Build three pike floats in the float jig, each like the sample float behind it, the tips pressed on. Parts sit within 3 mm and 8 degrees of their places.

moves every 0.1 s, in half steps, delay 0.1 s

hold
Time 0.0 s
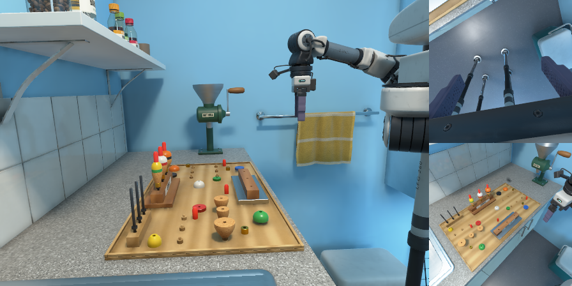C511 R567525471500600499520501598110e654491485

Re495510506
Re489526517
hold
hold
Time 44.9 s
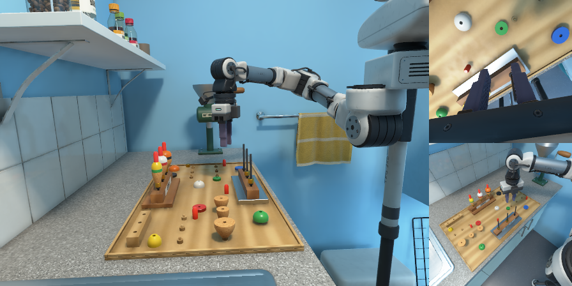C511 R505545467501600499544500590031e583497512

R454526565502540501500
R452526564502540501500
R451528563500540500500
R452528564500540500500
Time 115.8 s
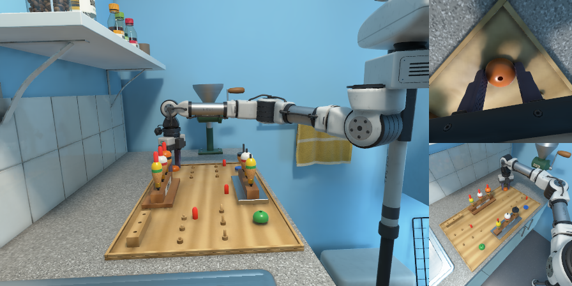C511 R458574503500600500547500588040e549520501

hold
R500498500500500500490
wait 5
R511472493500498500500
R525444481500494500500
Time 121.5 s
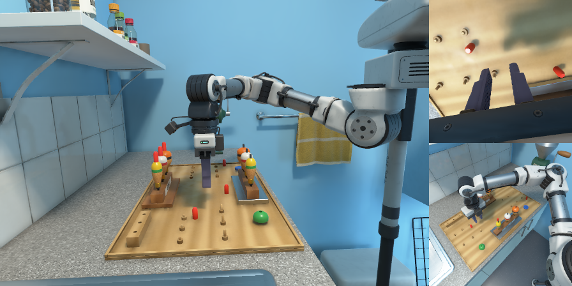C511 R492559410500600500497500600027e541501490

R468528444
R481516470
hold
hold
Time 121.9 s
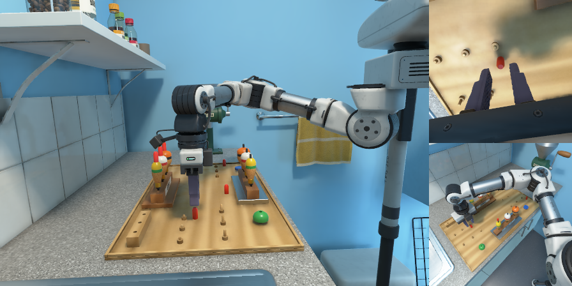C511 R486564400500600500497500600027e532504480

hold
R500518500
R500536500
R500542500
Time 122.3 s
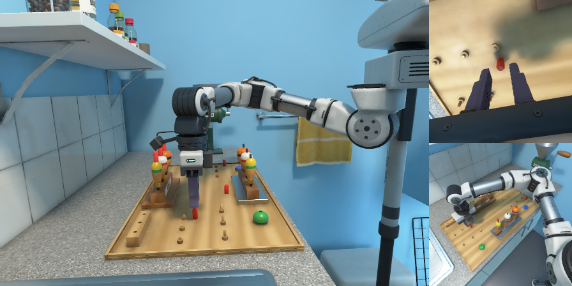C511 R486566400500600500497500600027e531504480

R500532500
R502518501
hold
hold
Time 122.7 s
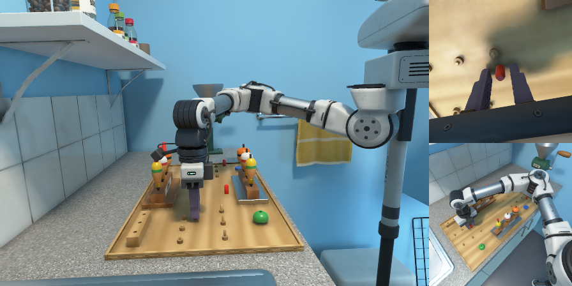C511 R486572401500600500497500600027e531508480

R500498500500498500473
hold
R500500500500500500500
hold
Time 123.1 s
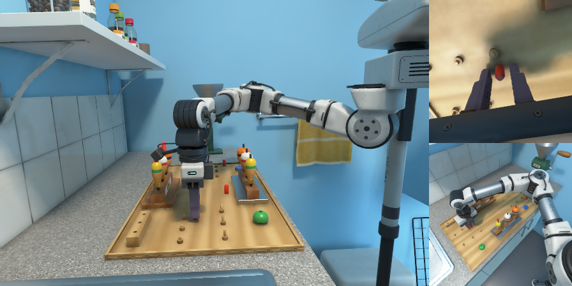C511 R486572401500600500497500600026e531508480

hold
hold
hold
hold
R508470506
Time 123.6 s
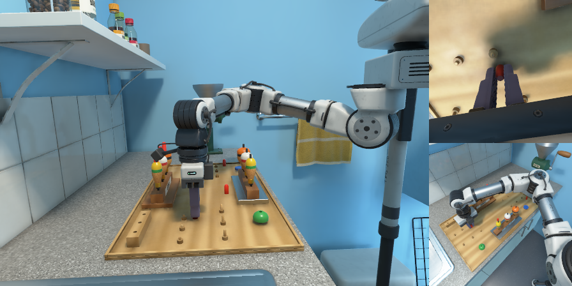C511 R486572401500600500497500600012e531508480

R519442515
R542426530
R561428545
R574430555
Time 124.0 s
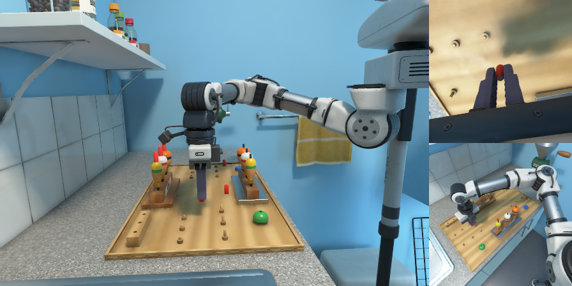C511 R494559406499600500497500600012e538501487

R577432558
R578432556501500498500
R576434555
R575436554
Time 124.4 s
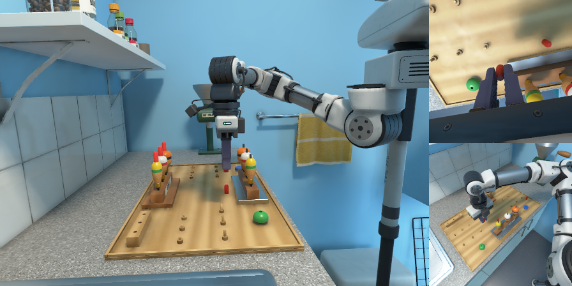C511 R509545418499600500497500600012e553495498

R569442551
R552464538
R533486523
R514498511
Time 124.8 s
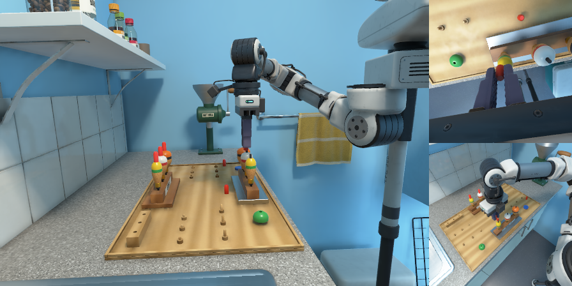C511 R520537425500600500497500600012e565494504

R505500504
hold
hold
R504510501
R509518502
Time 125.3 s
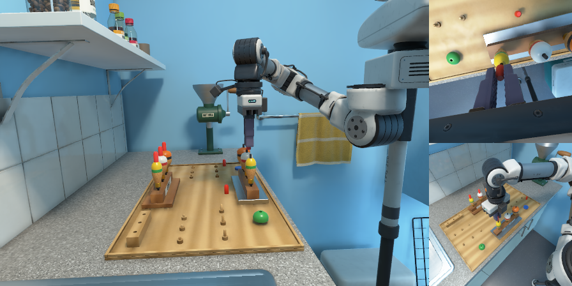C511 R521537426500600500497500600012e565494505

R509520502e509502505
R503518500
R501522498
R501524498
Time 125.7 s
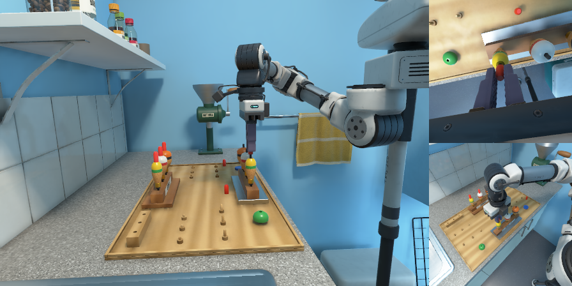C511 R522541426500600500497500600012e566495505

R500528500
R500528500
R500522500
R500520500
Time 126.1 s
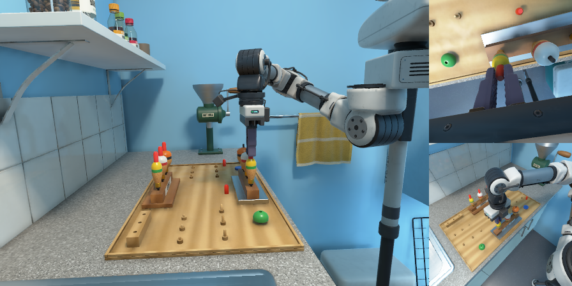C511 R522543426499600500497500600012e566496506

R499506502
R499492502
R499490502
hold
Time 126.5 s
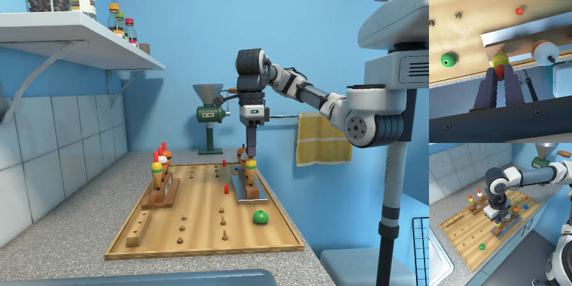C511 R522543426500600500497500600012e566496506

hold
hold
R499502502503500502500
R500504500505500504500
